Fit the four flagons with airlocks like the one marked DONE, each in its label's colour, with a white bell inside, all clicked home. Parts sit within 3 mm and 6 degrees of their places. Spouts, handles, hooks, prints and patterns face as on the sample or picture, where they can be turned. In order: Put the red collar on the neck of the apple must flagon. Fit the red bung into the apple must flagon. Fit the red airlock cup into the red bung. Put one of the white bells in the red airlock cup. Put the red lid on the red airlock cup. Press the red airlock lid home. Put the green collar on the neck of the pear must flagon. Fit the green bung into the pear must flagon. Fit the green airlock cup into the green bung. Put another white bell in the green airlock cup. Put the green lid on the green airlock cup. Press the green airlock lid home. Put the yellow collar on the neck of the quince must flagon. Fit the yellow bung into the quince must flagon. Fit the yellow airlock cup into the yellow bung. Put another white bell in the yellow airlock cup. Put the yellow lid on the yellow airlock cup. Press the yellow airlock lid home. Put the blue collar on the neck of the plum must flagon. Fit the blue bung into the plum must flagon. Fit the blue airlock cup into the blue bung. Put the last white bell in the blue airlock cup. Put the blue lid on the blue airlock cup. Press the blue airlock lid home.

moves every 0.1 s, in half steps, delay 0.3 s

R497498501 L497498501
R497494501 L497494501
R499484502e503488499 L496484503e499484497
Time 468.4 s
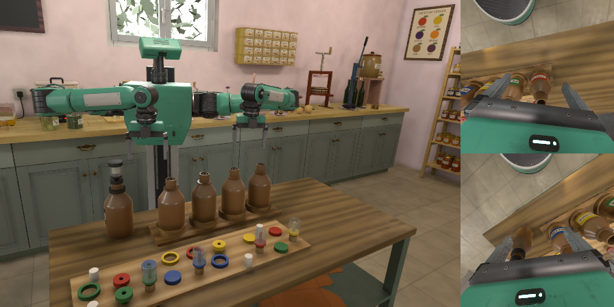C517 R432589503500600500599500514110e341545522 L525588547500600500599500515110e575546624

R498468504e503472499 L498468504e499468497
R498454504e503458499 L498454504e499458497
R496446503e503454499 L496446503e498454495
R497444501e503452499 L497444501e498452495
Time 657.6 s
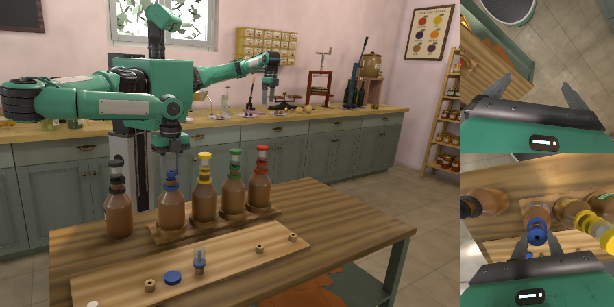C517 R458595478500600500585500552039e370533446 L553555646500600500542500591110e517516730

R500506500
hold
hold
R498508499
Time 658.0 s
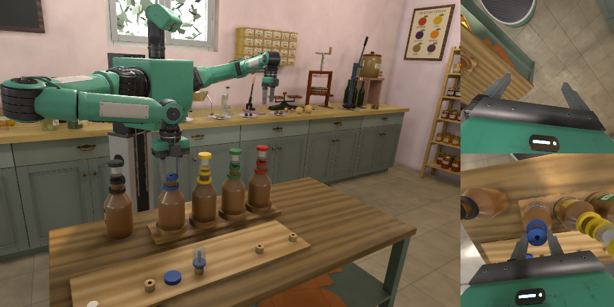C517 R457597478500600500585500552039e371532446 L553555646500600500542500591110e517515730

R498512499
R498518499
R498522499
hold
hold
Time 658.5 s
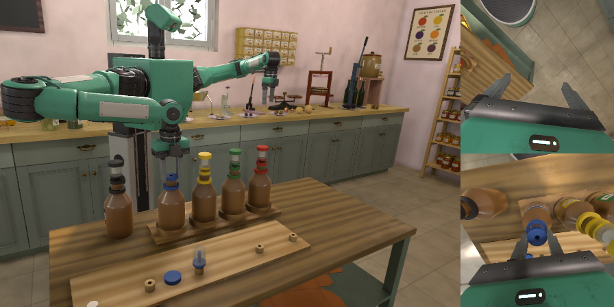C517 R457597478500600500585500552039e371532446 L553555647500600500542500591110e517515730

R498522499
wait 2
R498514499
R498508499
R497504501
R499502502500500500518
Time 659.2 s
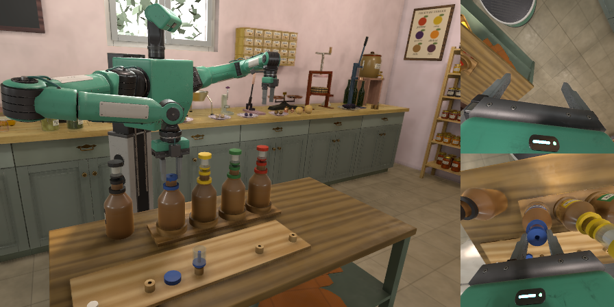C517 R457597478500600499585500552039e371533446 L553555647500600500542500591110e517515730

R499500502
hold
hold
R497496501
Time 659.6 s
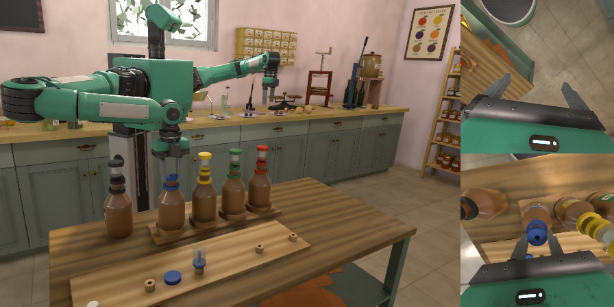C517 R458598478500600500585500552057e371533446 L553555646500600500542500591110e517515730

R497484501
R499470497
R510466480
R520474459
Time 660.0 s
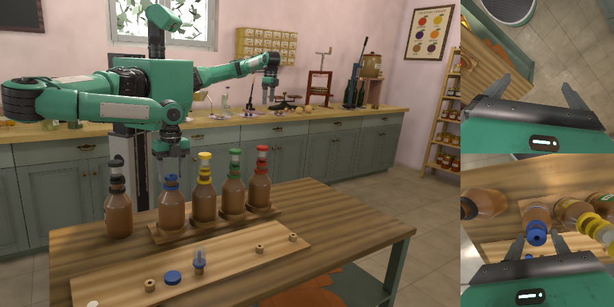C517 R458597478500600500585500552057e371533446 L553555646500600500542500591110e517515730

R535494432
R546516413
R550530404
R550534404
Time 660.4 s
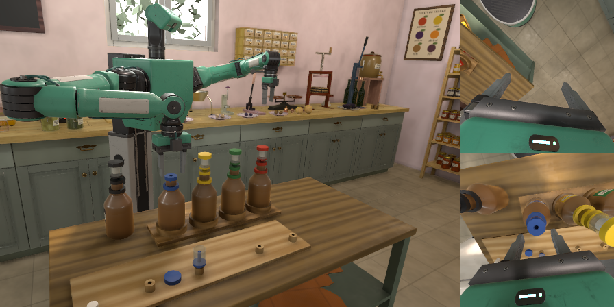C517 R461591472500600500585500552057e372532446 L553555646500600500542500591110e517515730

R550538406
R549544408
R549548408
R545552411e561514494
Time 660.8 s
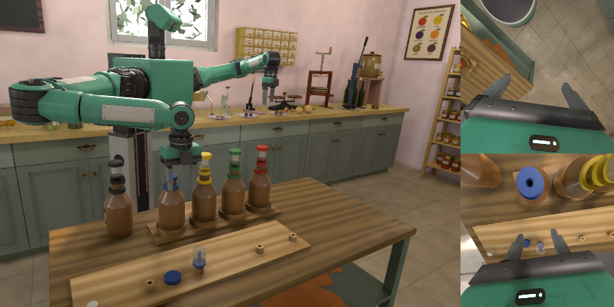C517 R471598452499600500585500552057e380535444 L553555646500600500542500591110e517515730

R543556421
R537556433
R523550458
R510540478
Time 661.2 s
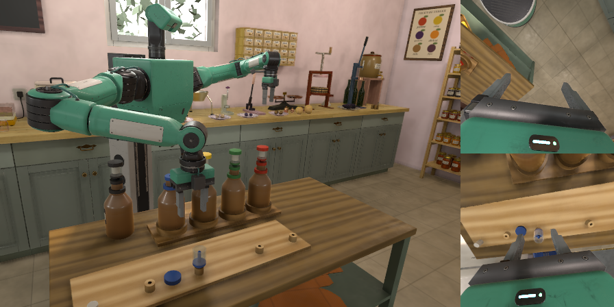C517 R481608433499600500585501552057e392538443 L553555646500600500542500591110e516515730

R502526492
R501514498
hold
hold
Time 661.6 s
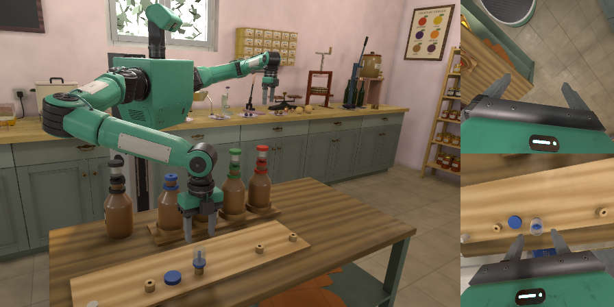C517 R485618424499600500585501552057e397541443 L553555646500600500542500591110e516515730

hold
R497516501
R497534501
R497540501
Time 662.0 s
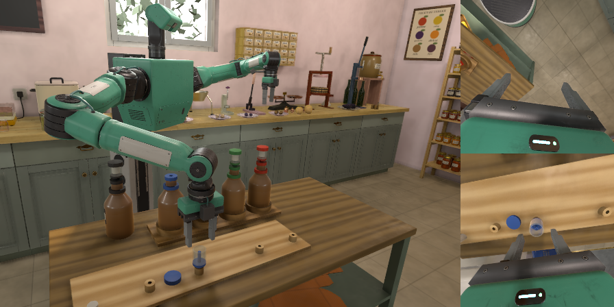C517 R486620424499600499585501553057e397541443 L553555646500600500542500591110e516515730

R497536501
R497536501
R499532502
R499522502
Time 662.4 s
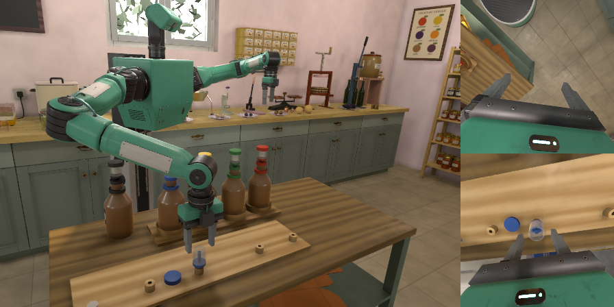C517 R486626424499600499585501553057e399544443 L553555646500600500542500591110e516515730

R499510502
hold
R497500501
R497498501498502499460
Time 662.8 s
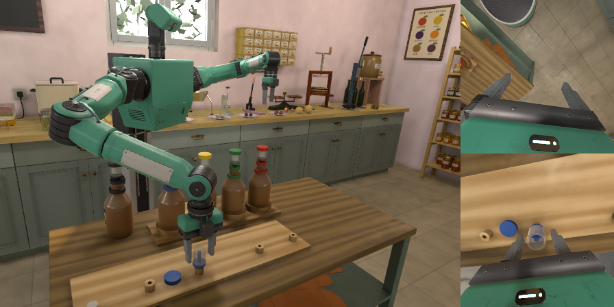C517 R485633424499600499585501553057e400546444 L553555646500600500542500591110e516515730

R499498502500502500460
R500498500500500500460
R500498500500500500490
R497498501500500500490
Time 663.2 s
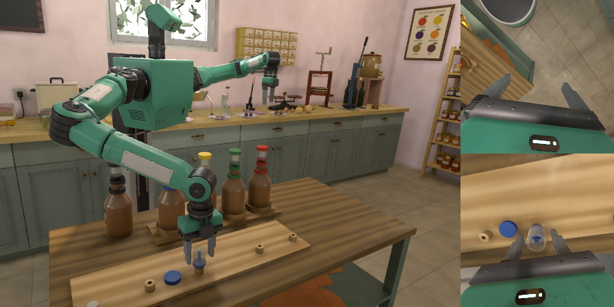C517 R485633424500600499586501552039e400546444 L553555646500600500542500591110e516515730

R497496501500500500490
R497492501
R499480502
R499464502
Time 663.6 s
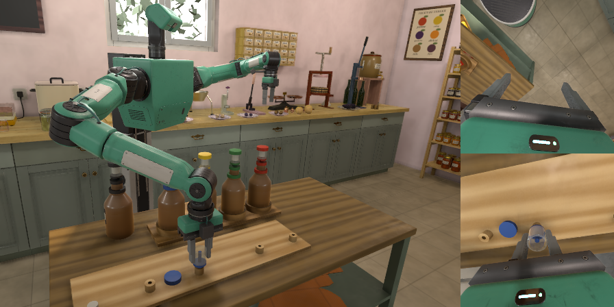C517 R485633424499600499585501552036e400546444 L553555646500600500542500591110e516515730

R497436507
R490412517
R478402536
R469406556
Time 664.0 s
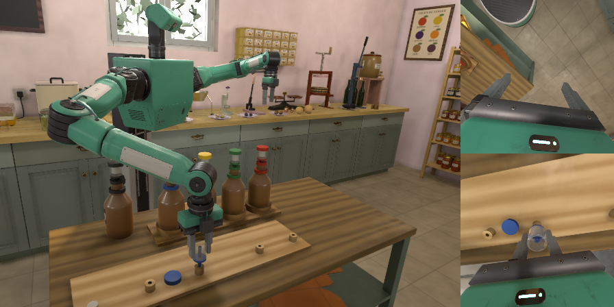C517 R485625424499600499586501552036e398544443 L553555646500600500542500591110e516515730

R463414569
R459418576
R457424579
R457426581
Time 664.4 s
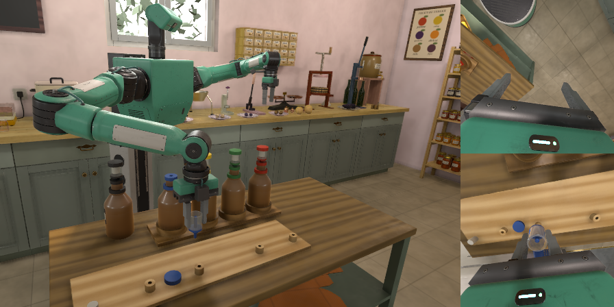C517 R480606435500600499585501552036e388537443 L553555646500600500542500591110e516515730

R456430583
R455432585
R453438588
R453442588
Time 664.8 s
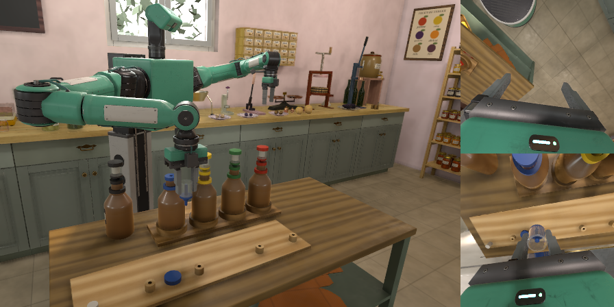C517 R471590451500600499586501552036e378533444 L553555646500600500542500591110e517515730

R455452585
R458464578
R468488558
R480508537
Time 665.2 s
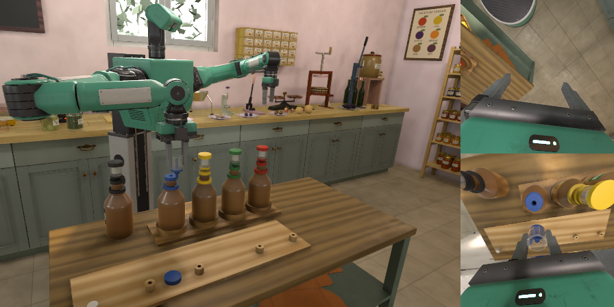C517 R462578469500600499586500552036e372531446 L553555646500600500542500591110e517515730

R491516518
R497512505
R497506501
R497502501501500498500
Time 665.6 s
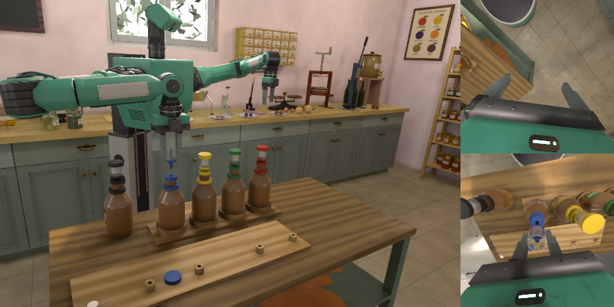C517 R458578478500600500586500552036e371531446 L553555646500600500542500591110e517515730

hold
hold
hold
R500506500
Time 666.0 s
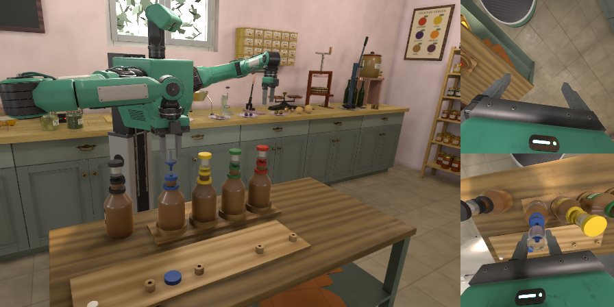C517 R458579478500600500586500552036e370531446 L553555646500600500542500591110e517515730

R500514500
R497518501
R497516501
R497518501
R499518502
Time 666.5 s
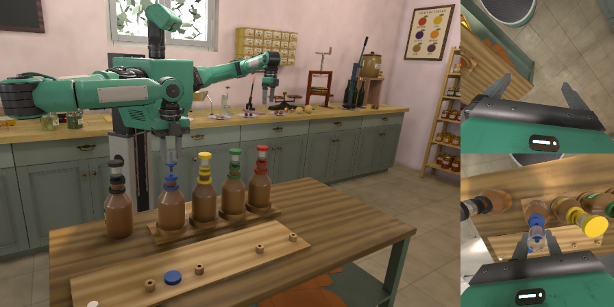C517 R458582478500600500586500552036e370531446 L553555646500600500542500591110e517515730

R497518501
R499518502
R500514500
R500508500
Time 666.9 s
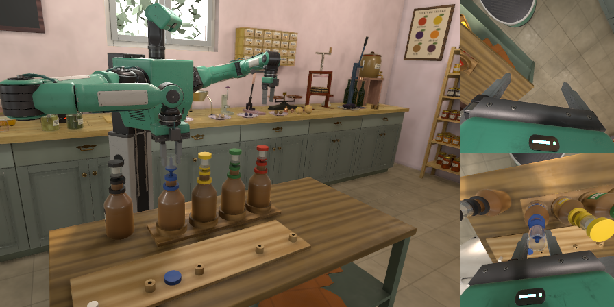C517 R458586478500600500586500552036e370532447 L553555646500600500542500591110e517515730

R499504502
hold
hold
R497508501
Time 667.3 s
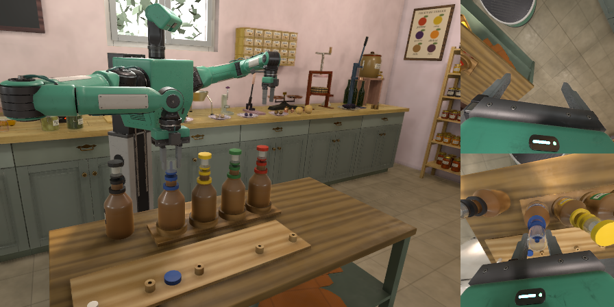C517 R458588478500600500586500552036e370532446 L553555646500600500542500591110e517515730

R497512501
R500516500
R500520500
R500520500501500498500
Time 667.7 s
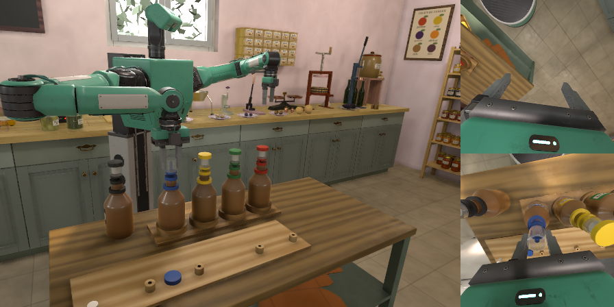C517 R458588478500600500586500552036e370532447 L553555647500600500542500591110e517515730

hold
hold
hold
R500514500
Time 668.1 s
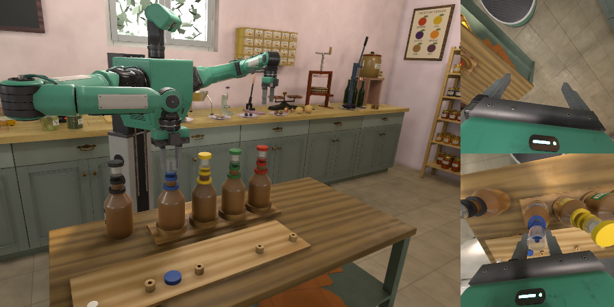C517 R457588478500600499586500552036e370532446 L553555647500600500542500591110e517515730

R499508502
R499504502500500500500
R499502502500500500518
hold
R497500501
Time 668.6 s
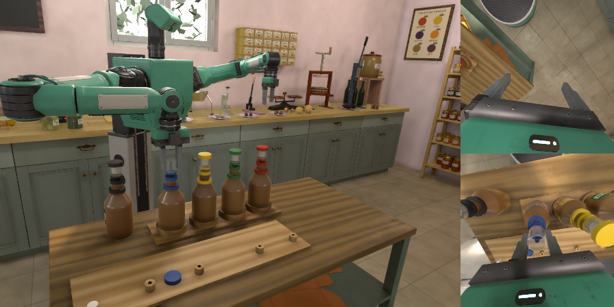C517 R458588478500600499586500552036e370532446 L553555646500600500542500591110e517515730

hold
R497494501
R497484501
R498468499
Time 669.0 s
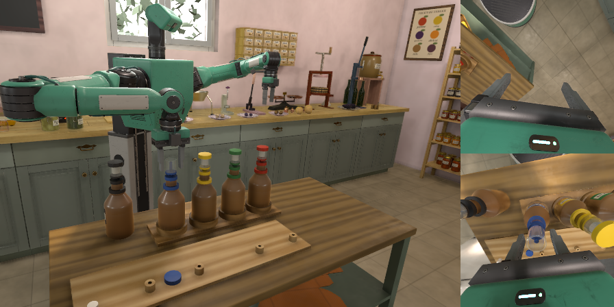C517 R458589478500600500586500552054e370532447 L553555646500600500542500591110e517515730

R496448498
R495434491500500500489
R487446463
R477472431
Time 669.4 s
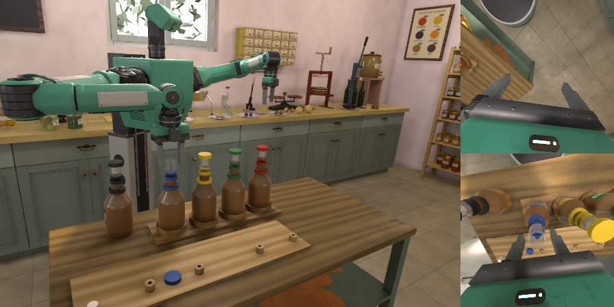C517 R457582478500600500586500552054e370531447 L553555646500600500542500591110e517515730

R470500410
R468516400
R467526398
R469532399e466502515
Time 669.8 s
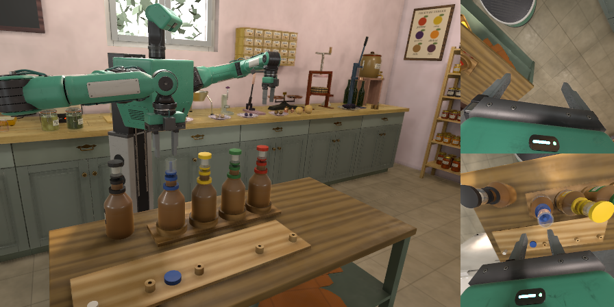C517 R454575465500600500586500552043e362529449 L553555646500600500542500591110e517515730

R470536401e474506512 Le505506498
R470540401
R469540403
R468546405
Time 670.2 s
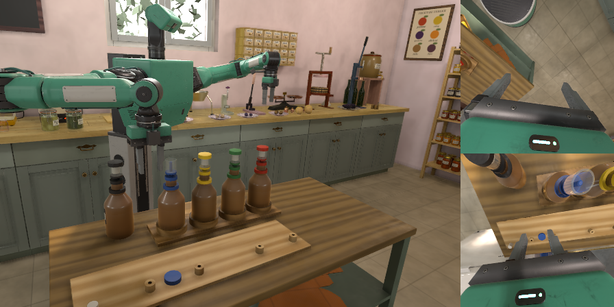C517 R447582444500600500586500552043e354529453 L553555646500600500542500591110e517516730

R472546407
R472550407
R473554409
R472556411
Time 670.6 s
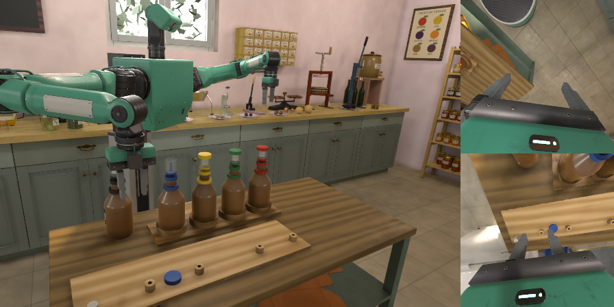C517 R440592423500600500586500552043e353529453 L553555646500600500542500591110e517516730

R473560414
R475564417
R477572423
R480578431
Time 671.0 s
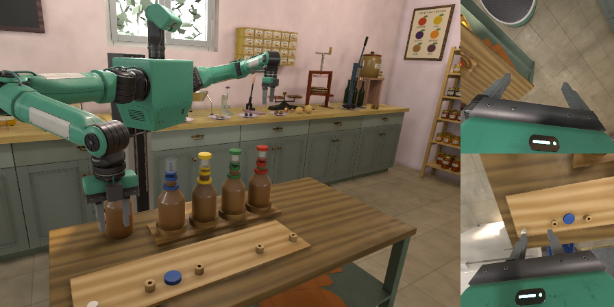C517 R434604403500600500586500552043e357530451 L553555646500600500542500591110e517516730

R486580447
R491576464
R496560485
R497544496
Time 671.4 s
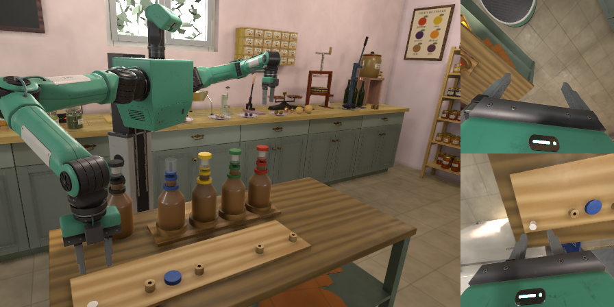C517 R430620388500600500585500552043e365533448 L553555646500600500542500591110e517516730

R499526502
R501512503
hold
hold
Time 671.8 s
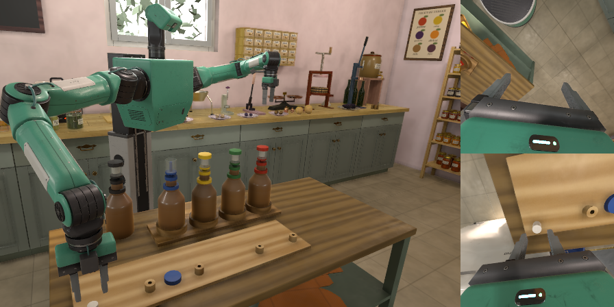C517 R429631386500600499585501552043e370536447 L553555646500600500542500591110e517516730

R499498502
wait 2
R499512502
R497524501
R497526501
R497520501
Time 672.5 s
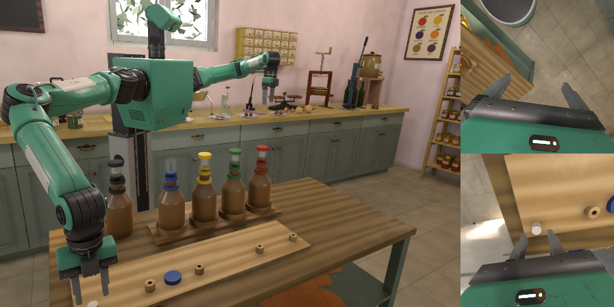C517 R429632386500600499585501552043e371537447 L553555646500600500542500591110e517516730

R498512504e514502494
R499504502500500500500
hold
hold
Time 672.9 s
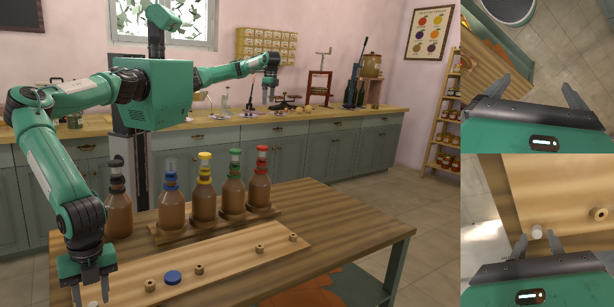C517 R429637386500600499585501552043e373538446 L553555646500600500542500591110e517516730

hold
R498498504500500500474
hold
hold
hold
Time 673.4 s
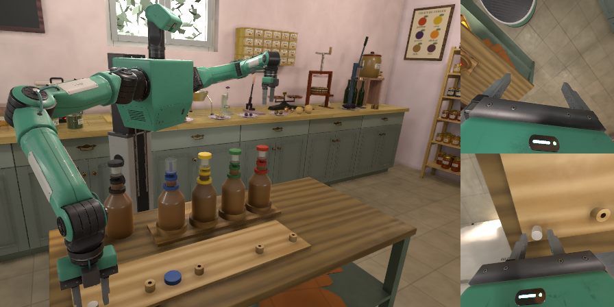C517 R429638386500600499585501552043e373538446 L553555646500600500542500591110e517516730

R499496502
hold
R499486502
R499472502
R500450509
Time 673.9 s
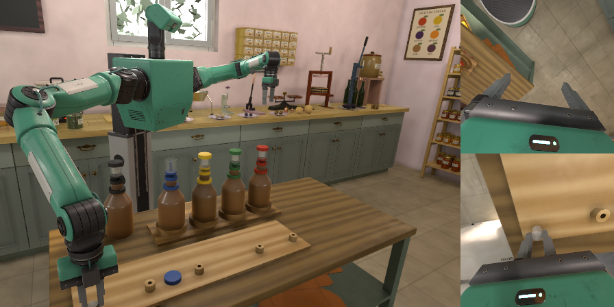C517 R429638386500600499585501552022e373538446 L553555646500600500542500591110e517516730

R507426523
R510410543
R517408561
R522414575
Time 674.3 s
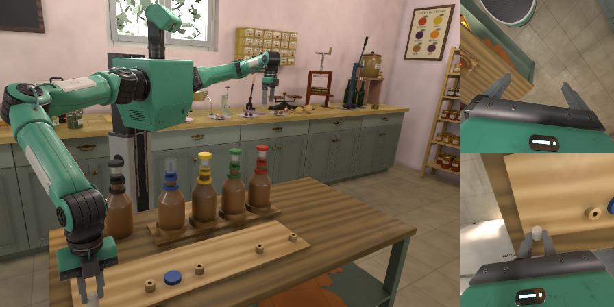C517 R429628388500600499585501552022e368535447 L553555646500600500542500591110e517516730

R525418583
R525424585
R525430587
R526432593
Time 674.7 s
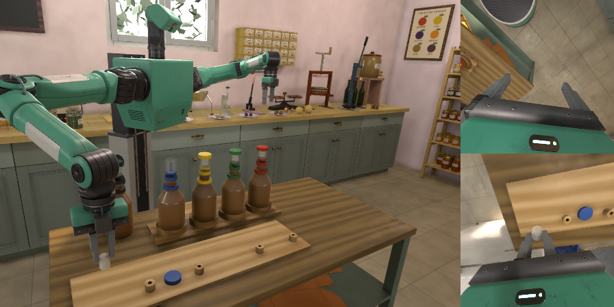C517 R434610402500600499585501552022e358531451 L553555646500600500542500591110e517516730

R527434595
R526436594
R527438595
R529440596
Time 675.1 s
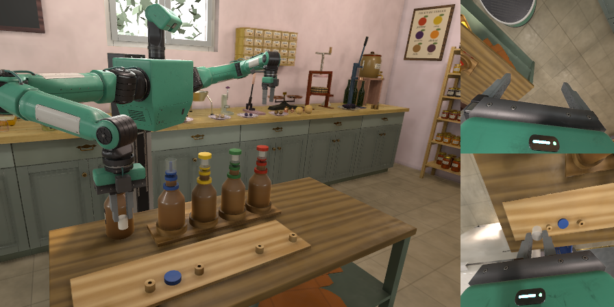C517 R440596421500600499586501552022e353529453 L553555646500600500542500591110e517516730

R528442598
R528444598
R528446598
R530448599
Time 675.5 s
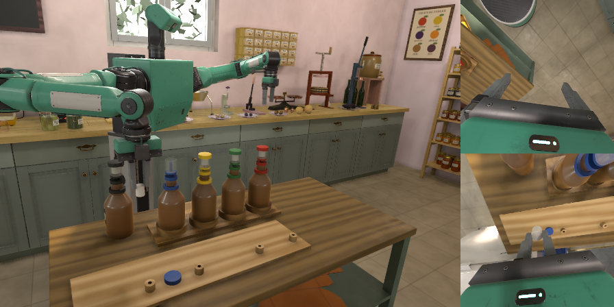C517 R446583440500600499586500552022e353529453 L553555646500600500542500591110e517516730

R529452601
R528458598
R526466593e560498478
R522482575e553494483 Le500496500
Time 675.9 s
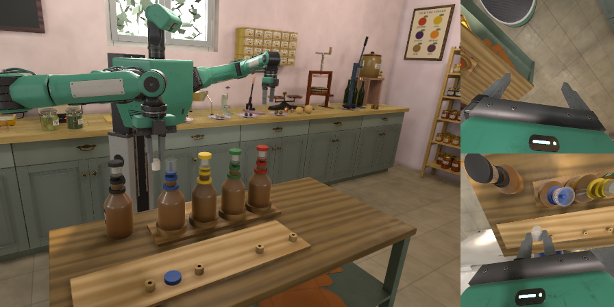C517 R452572461500600499586500552022e361529450 L553555646500600500542500591110e517516730

R513500551
R506512529
R500512513
R498508504
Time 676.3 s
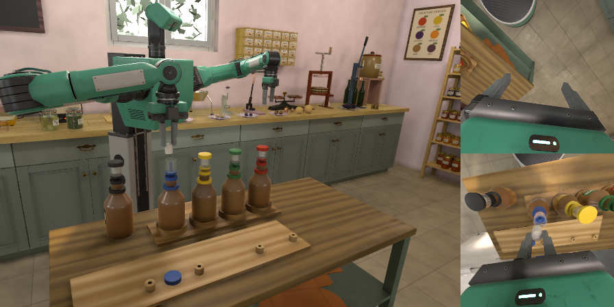C517 R457568477500600500586500552022e371529446 L553555646500600500542500591110e517516730

hold
hold
hold
R498504499
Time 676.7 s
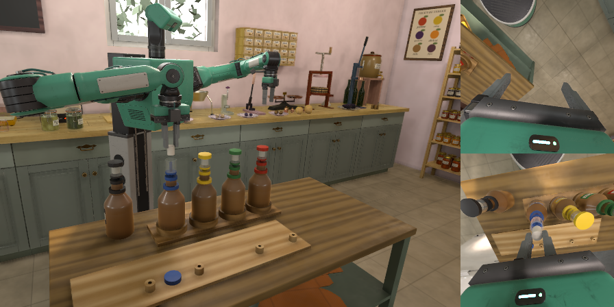C517 R458570478500600500586500552022e371529446 L553555646500600500542500591110e517516730

R498510499
R498516499
R499518502
R499520502
R497522501
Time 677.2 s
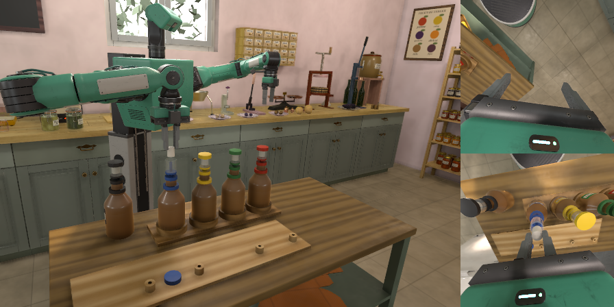C517 R458572478500600500586500552022e371529446 L553555646500600500542500591110e517516730

R497524501
R497524501
R497516501
R499510502
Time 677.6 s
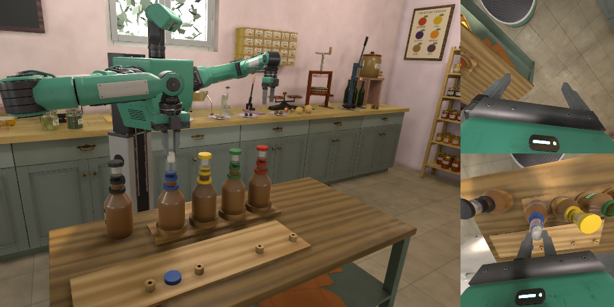C517 R458578478500600500586500552022e371530446 L553555646500600500542500591110e517516730

hold
hold
hold
R497498501500500500518
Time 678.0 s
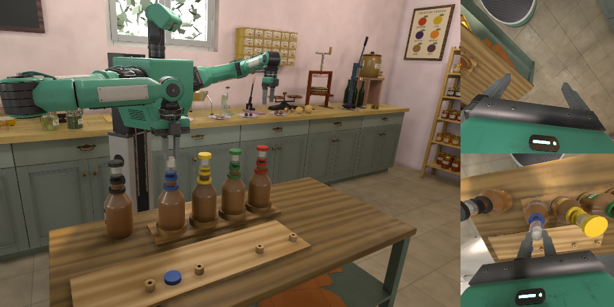C517 R458580478500600500586500552022e370530446 L553555646500600500542500591110e517516730

hold
hold
hold
R498490499
R498478499
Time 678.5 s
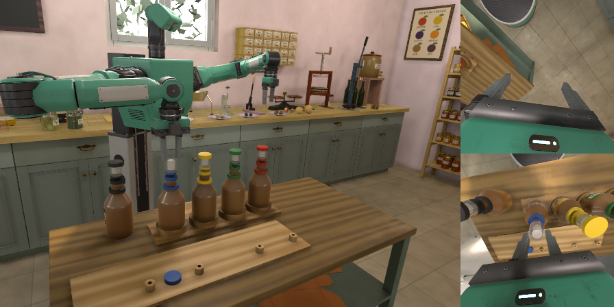C517 R458580478500600500586500552040e370530446 L553555646500600500542500591110e517516730

R501472489
R505478471500502500500
R508500446500506500525
R511530426500510500500
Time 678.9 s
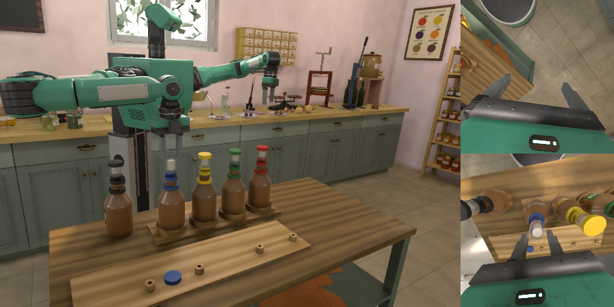C517 R458578478500600500585500552040e370530446 L553555646500600500542500591110e517516730

R513554418500514500500
R514566416498518499500
R514570416498520499500
R515572418498520499500
